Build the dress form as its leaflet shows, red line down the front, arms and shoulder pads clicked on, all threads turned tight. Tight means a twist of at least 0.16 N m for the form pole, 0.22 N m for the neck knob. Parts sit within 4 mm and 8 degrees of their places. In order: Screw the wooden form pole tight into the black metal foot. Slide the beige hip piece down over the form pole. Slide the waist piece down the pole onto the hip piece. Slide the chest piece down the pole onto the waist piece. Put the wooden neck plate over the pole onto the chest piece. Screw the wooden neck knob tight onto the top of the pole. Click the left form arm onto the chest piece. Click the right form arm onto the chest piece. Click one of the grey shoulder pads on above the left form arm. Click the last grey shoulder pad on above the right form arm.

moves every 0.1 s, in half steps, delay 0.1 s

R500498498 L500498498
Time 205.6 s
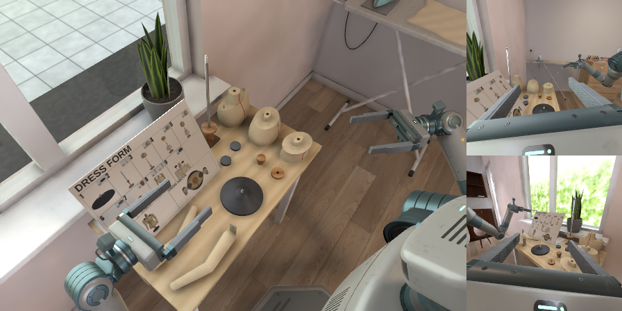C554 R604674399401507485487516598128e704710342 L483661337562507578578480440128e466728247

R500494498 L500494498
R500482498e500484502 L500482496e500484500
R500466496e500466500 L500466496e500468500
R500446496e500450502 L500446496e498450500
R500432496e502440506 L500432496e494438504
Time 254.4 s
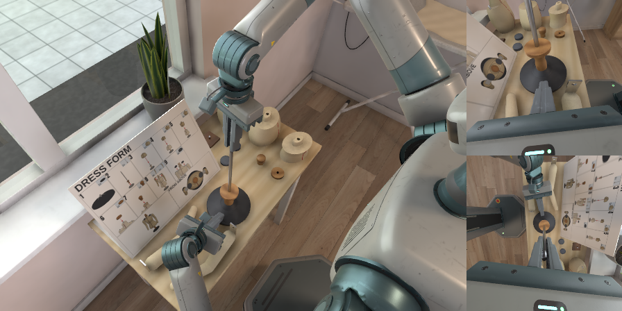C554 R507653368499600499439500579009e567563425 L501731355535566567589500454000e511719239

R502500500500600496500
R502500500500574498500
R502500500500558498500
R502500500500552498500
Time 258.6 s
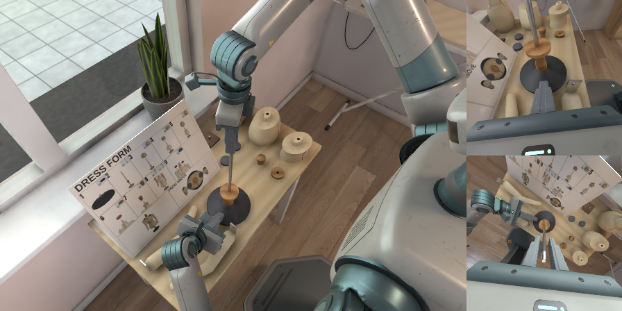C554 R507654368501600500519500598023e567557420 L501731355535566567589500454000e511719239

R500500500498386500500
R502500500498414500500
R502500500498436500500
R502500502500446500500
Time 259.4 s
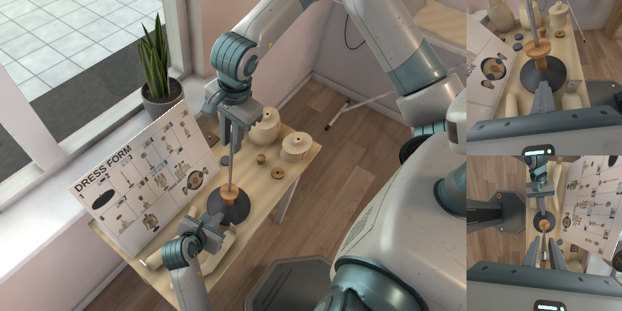C554 R507654368501600500423500564023e564569428 L501731355535566567589500454000e511719239

R502500502500450500500
R500500502500452500500
R500500500500450500500
R500500500498442500500
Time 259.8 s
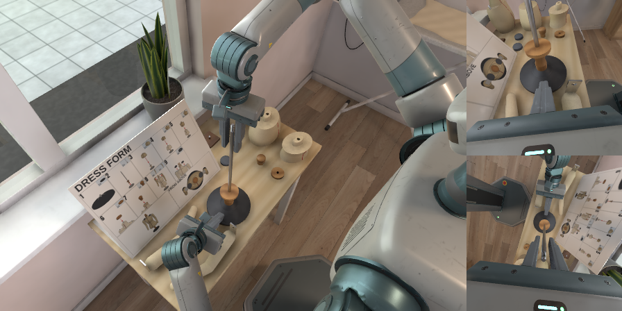C554 R507654368501600500410501544023e564571429 L501731355535566567589500454000e511719239

R502500500498414500500
R502498500498386500500e491538516
R502500500500364500500
R502498500500354500500
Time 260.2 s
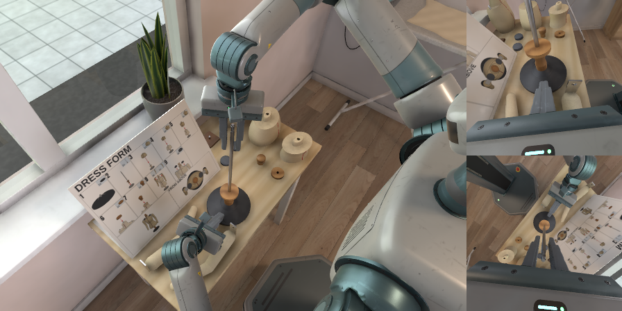C554 R507654368501600500400501501023e563576431 L501731355535566567589500454000e511719239

R502500500500350500500
R502500502498350500500e489548516
R502500502498352500500
R502500502498354500500e492530508
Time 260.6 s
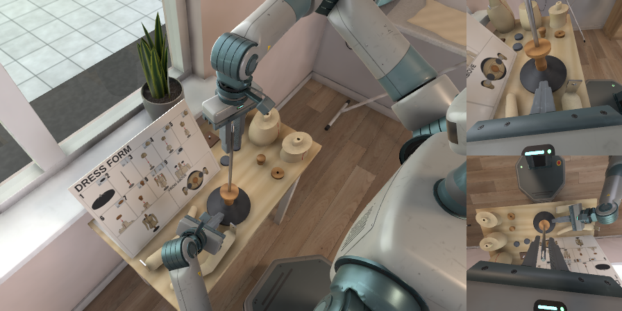C554 R507654368501600500429500429023e560584433 L501731355535566567589500454000e511719239

R502498500500354500500
R502500500500362500500e490528504
R502500500500400500500
hold
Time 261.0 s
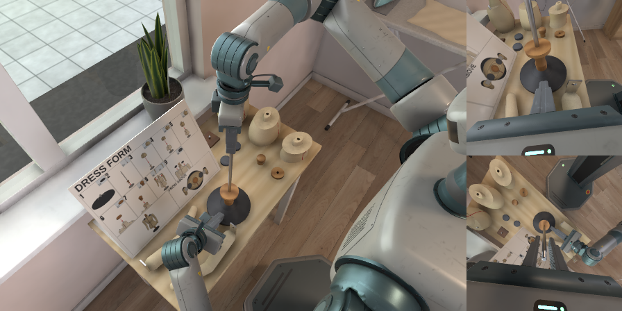C554 R507653368501600500500500400023e559589435 L501731355535566567589500454000e511719239

hold
R502498500500492500477
hold
hold
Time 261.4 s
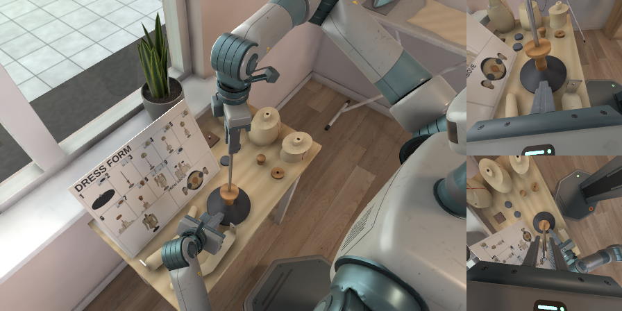C554 R507654368501600500524500403023e559590435 L501731355535566567589500454000e511719239

hold
R500500500500510500500
R500500500500550500500
R502500500500592500500e510472496
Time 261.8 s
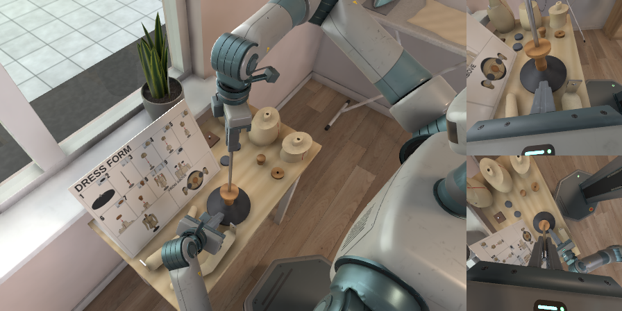C554 R507654368501600500524500403009e559590435 L501731355535566567589500454000e511719239

R502500500500626500500
R502500500500640500500
R502500500502646500500e512454488
R500500500502648500500
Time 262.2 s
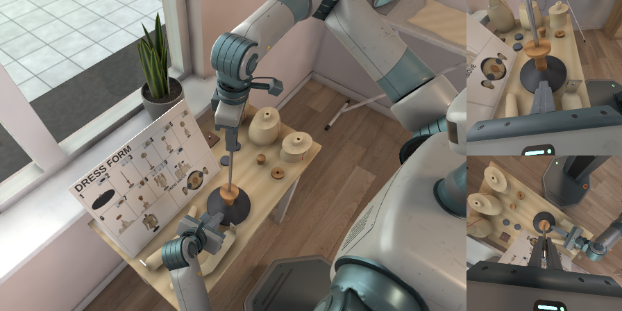C554 R507654368501600500479500402009e560586434 L501731355535566567589500454000e511719239

R500500500502648500500
R502500500502648500500e511450480
R502500500502648500500
R500500500502648498500e511444474
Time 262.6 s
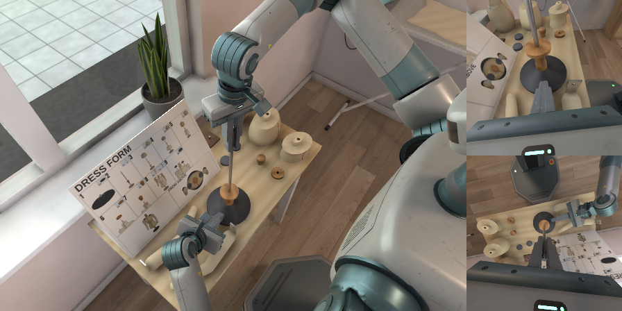C554 R507654368500600499410500456009e562579432 L501731355535566567589500454000e511719239

R500500500502648498500
R500500500502642498500
R500500500502616498500
R500500500502586498500e503466478
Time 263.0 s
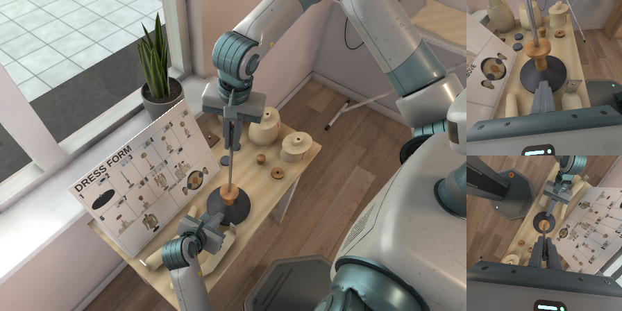C554 R507654368500600499403500524009e565570429 L501731355535566567589500454000e511719239

R500500500502564498500
R500500500502554496500
R500500500502550496500
R500500500502550496500
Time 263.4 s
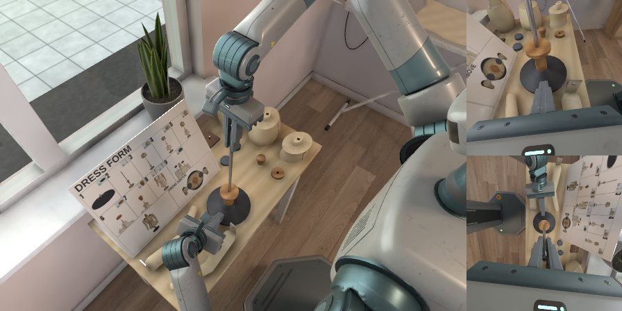C554 R507654368499600499428500569009e566565426 L501731355535566567589500454000e511719239

R500500500502548496500
R500500500500548496500
R500500500500548496500e499480482
R500500500500550496500
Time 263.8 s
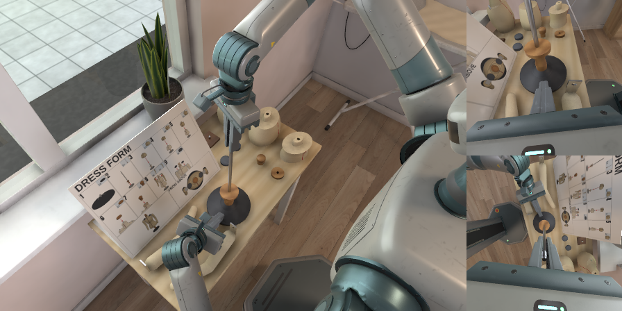C554 R507654368499600500449500586009e567563425 L501731355535566567589500454000e511719239

R500500500500550496500
R500500500500550496500
R500500500500548496500
R500500500500548496500
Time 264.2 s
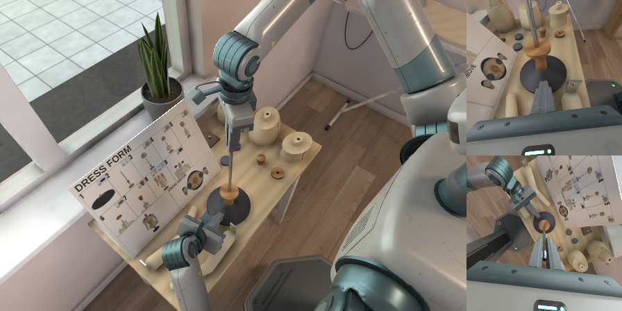C554 R507654368499600500474500596009e567559422 L501731355535566567589500454000e511719240

R500500500500548496500
R500500500500548496500
R500500500500548496500
R500500500500552496500
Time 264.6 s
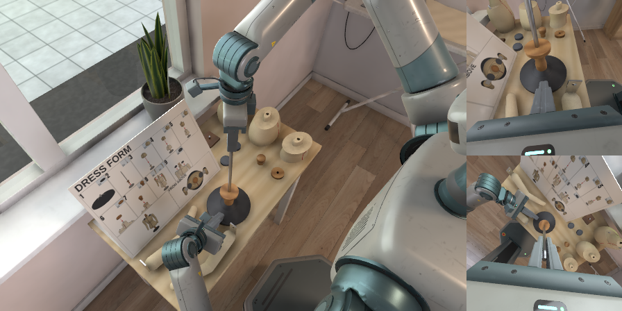C554 R508654368499600500500500600009e568556420 L501731355535566567589500454000e511719240

R500500500500562498500e501474472
R500500500500570498500
R500500500500562500500
R500500500500550500500
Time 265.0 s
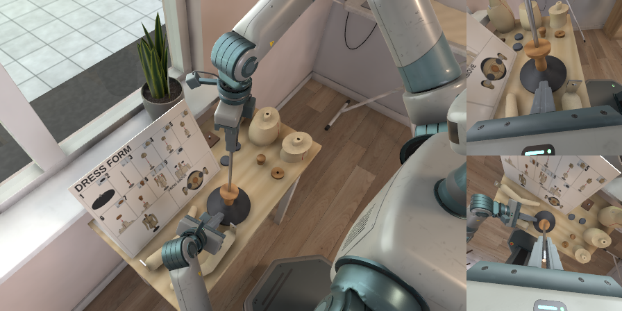C554 R508654368501600500526500597010e568552416 L501731355535566567589500454000e511719240

R502500500500484500500 L500500500500500500500
hold
hold
hold
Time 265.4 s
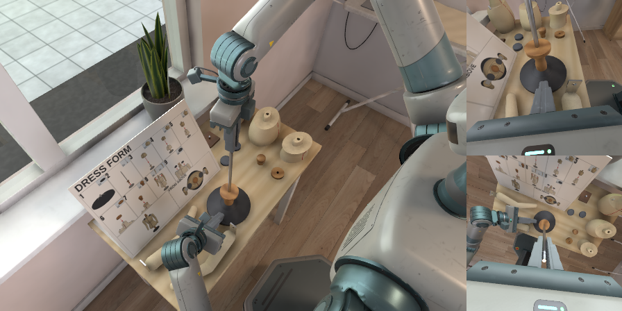C554 R507654368501600500538500592010e569552415 L501731355535566567589500454000e511719239

L502500500
L502502500
L502510500
R502500500500504500500 L502514500
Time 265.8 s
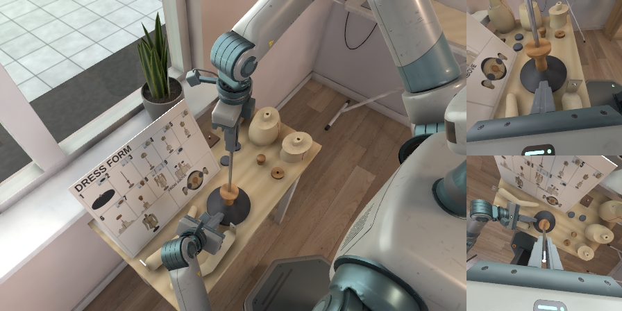C554 R507654368501600500533500594010e569552416 L501731355535566567589500454000e511719239

R502500500500520500500
R502500500500536500500
R502500500500546500500
R502500500500552500500
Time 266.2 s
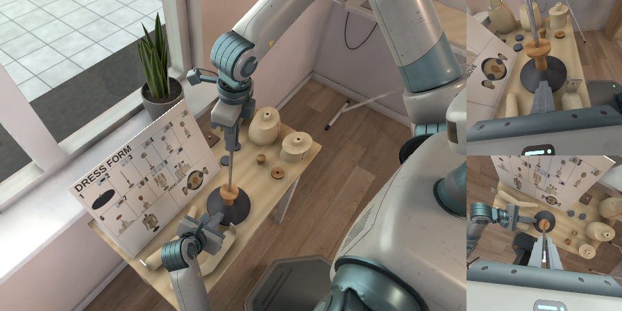C554 R508654368501600500540500592010e569551415 L501731355535565568589500454000e511719239

R502500500500552500500
R500500500500546500500e501478474
R500500500500530500500
hold
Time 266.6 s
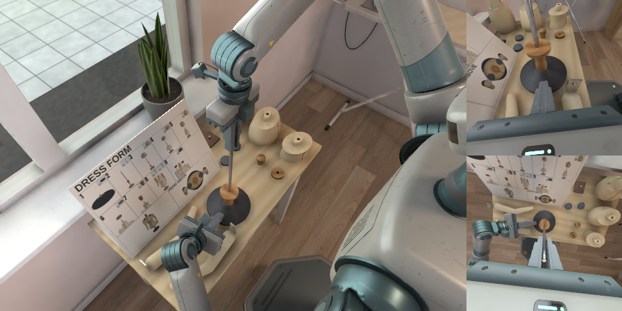C554 R508654368501600499563500578010e569548412 L501731355535565568589500454000e511719239

hold
hold
hold
R502500502500502500535
hold
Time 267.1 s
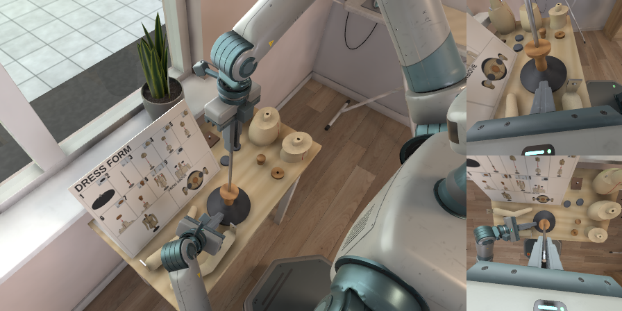C554 R508654368501600499568500574010e569547411 L501731355535565568589500454000e511719239

hold
R502498500
hold
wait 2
R502474500
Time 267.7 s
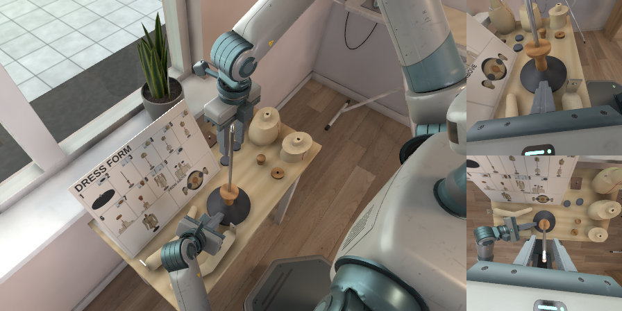C554 R508654368501600499568500573045e569547411 L501731355535565568589500454000e511719239

R502446500
R502412502
R502392502
R504380506502494502500
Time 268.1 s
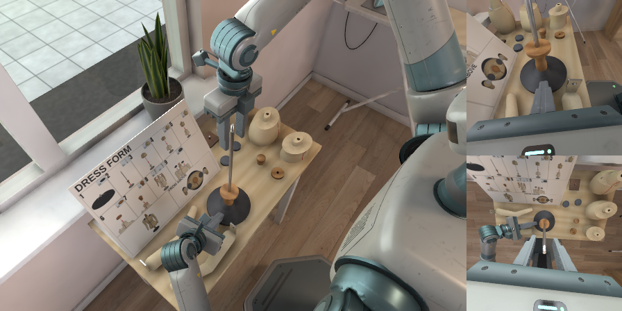C554 R508648368501600499568500573045e572545410 L501731355535565568589500454000e511719239

R508382514504484504500
R518406547508468508500
R531438581510454512503
R542478614511446516500e597520583
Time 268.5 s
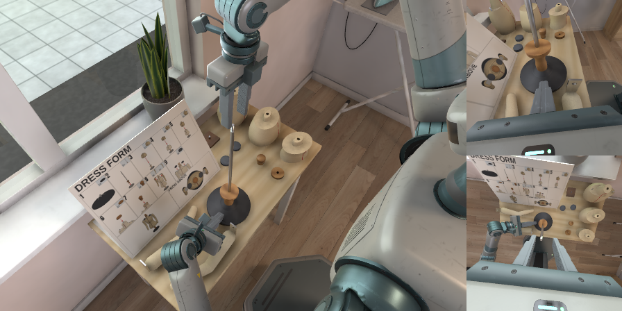C554 R509628371498600502561500580047e580541411 L501731355535564568589500454000e511719239

R550506632511442518500e609538600
R551530638509442520500e614556608
R551544636509442522505
R548554628507440524500
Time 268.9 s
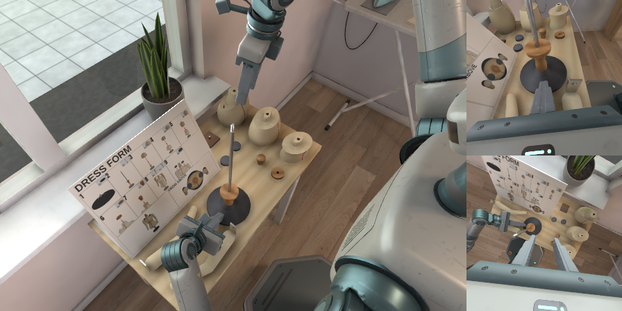C554 R515629391486599505533500594053e596545425 L501731355535565568589500454000e511719239

R546560622505438524504
R542568612503436526500
R541574603501434526500
R539584597499436526500e621638576
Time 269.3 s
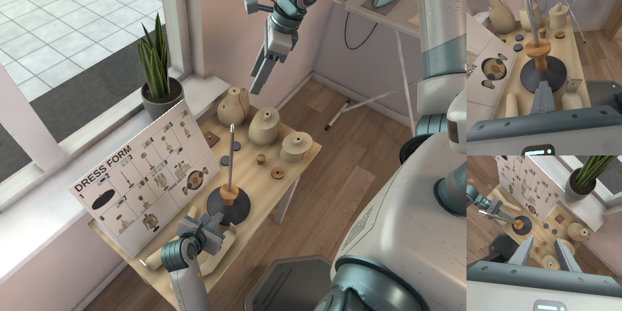C554 R522638411472596499500501600057e615561444 L501731355535565568589500454000e511719239

R541590595499438524503e618638560
R543594598497442524500e611634544
R545594600495446522500
R545594602493450520500
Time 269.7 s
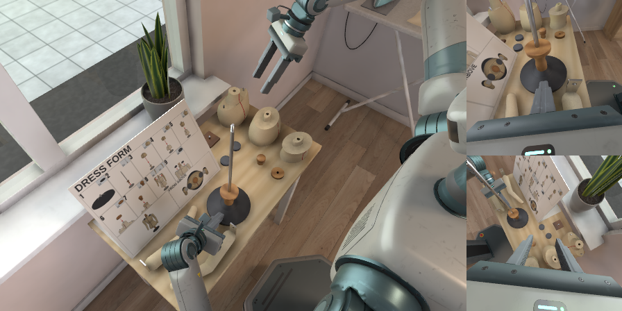C554 R527651424463592488470500596060e634583455 L501731355535565568589500454000e511719239

R547594602491452518500
R547594600491454516500
R547596598491454516500
R547598596491454516500
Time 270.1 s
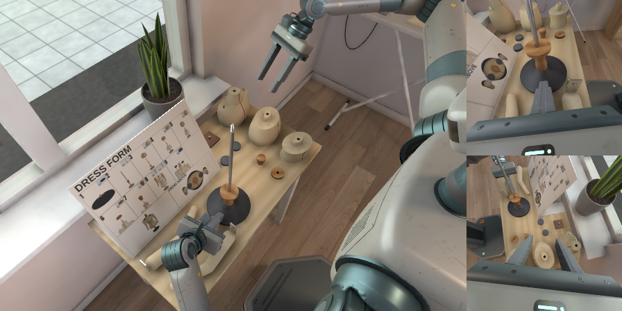C554 R535667442459586471444501583060e646601458 L501731355535565567589500454000e511719239

R545602594489452516500e492560510
R543608586487450516500e468552513
R538612573485450516500e445552516
R523610543488452514500e429556518
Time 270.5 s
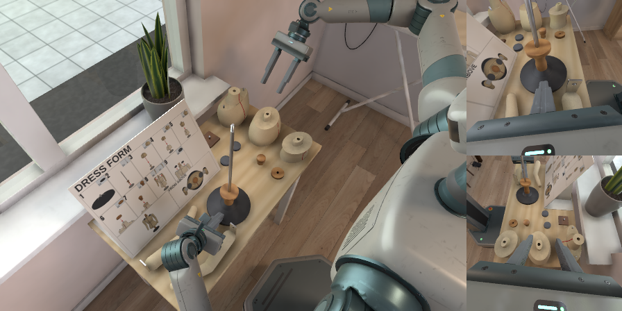C554 R542684457462580455424501565060e647612459 L501731355535565567589500454000e511719239

R510602512488458512500
R496582488
R491558476496484504500
R491534480
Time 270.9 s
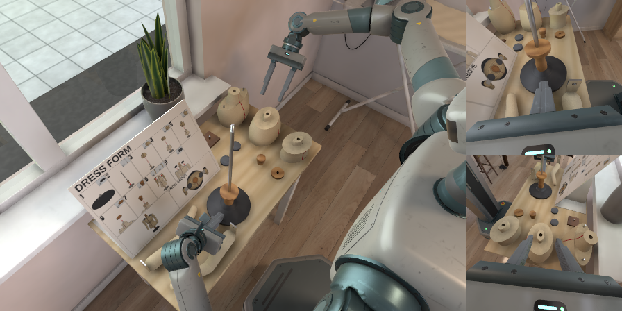C554 R544699460468575442412500548060e637620462 L501731355535565567589500454000e511719239

R494516486502498500500
hold
hold
hold
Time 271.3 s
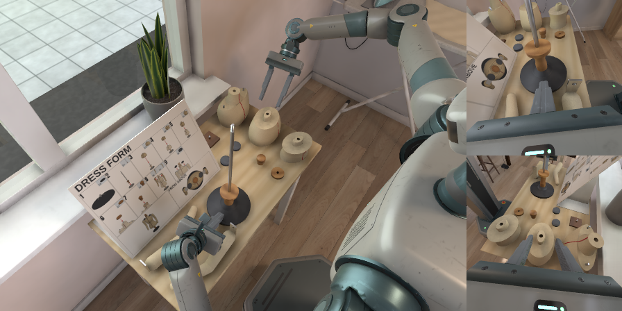C554 R543703458469575441411500546060e635622462 L501731355535565567589500454000e511719239

hold
hold
R498498498
R496496496
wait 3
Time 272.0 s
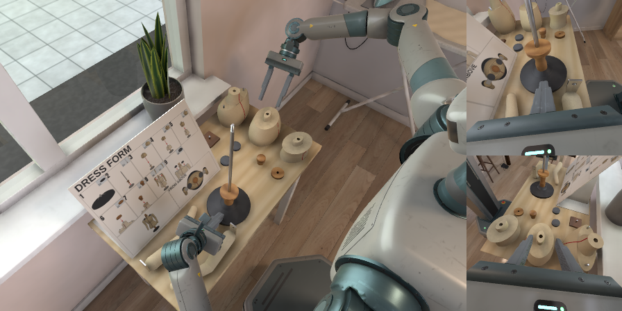C554 R542702458469575442411500546060e635622462 L501731355535565567589500454000e511719239

hold
R502512486
R503526472
R497542458498500500500
R492548454
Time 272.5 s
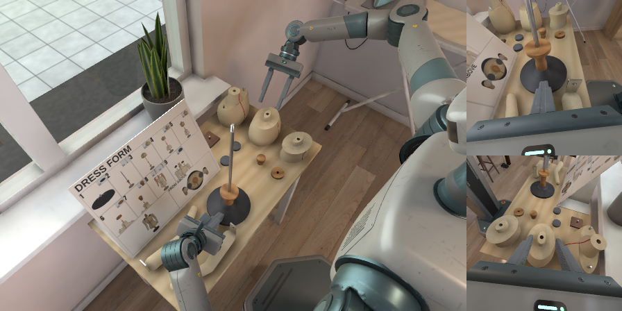C554 R543704455469575442411499546060e635623462 L501731355535565567589500454000e511719239

R487546458
R489536468
R493522480
hold
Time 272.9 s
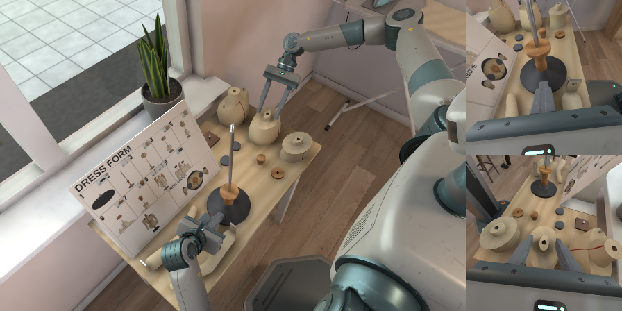C554 R541711449469574441411500546060e634626462 L501731355535565567589500454000e511719239

R498502496
hold
R500500498500500500460
R500500498500500500460
R500498498500500500460
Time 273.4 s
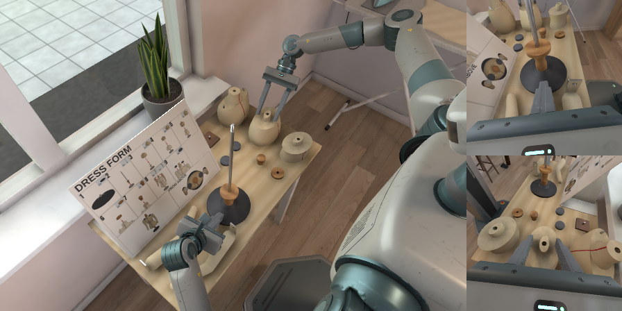C554 R541712449469574441411500546051e634626462 L501731355535565567589500454000e511719239

R500498498500500498472
hold
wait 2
R500474498e502484500
R498446496e506470500
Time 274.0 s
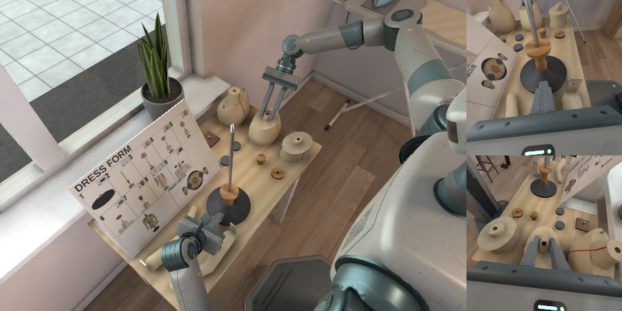C554 R541712449469575441411500547028e634626462 L501731355535565567589500454000e511719239

R493406484
R487380470
R480368451500502502500
R476366439
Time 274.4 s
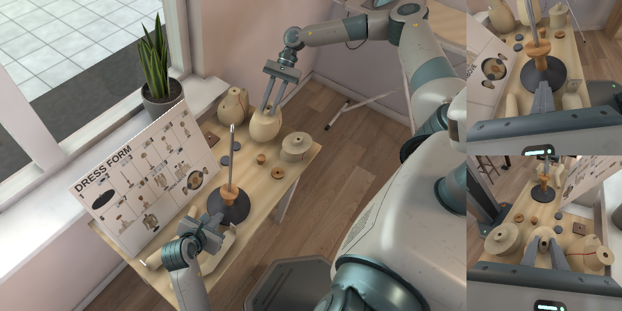C554 R540702447469575441412501547028e636621462 L501731355535565567589500454000e511719239

R472370429500504500500e514446494
R471372425e502448496
R467372421e496446496
R469374421498502500500e492448496
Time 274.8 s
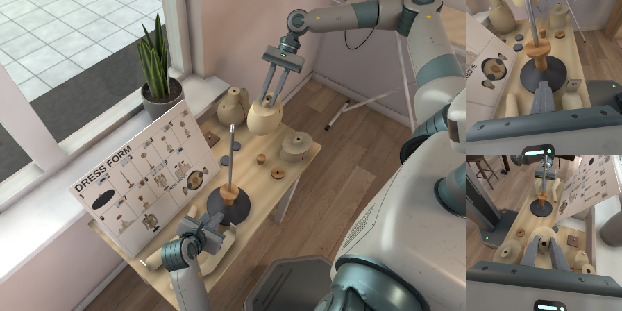C554 R536681437468575442412500548028e639613461 L501731355535565567589500454000e511719239

R469374421498502502500e490444494
R471372423498504502500
R472372427
R472368429
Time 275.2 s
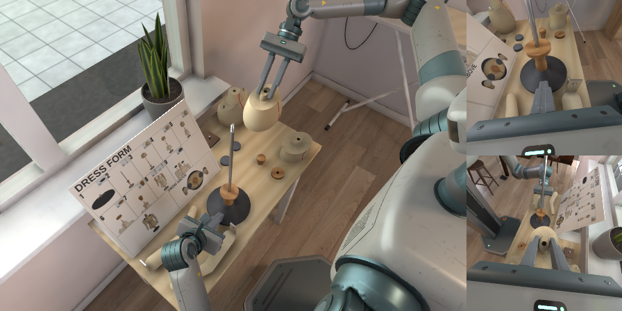C554 R531662425467575442413500550028e638604460 L501731355535565567589500454000e511719239

R474368431500502500500
R474366431e472434487
R474368431500504500500e470430485
R474368429e469426481
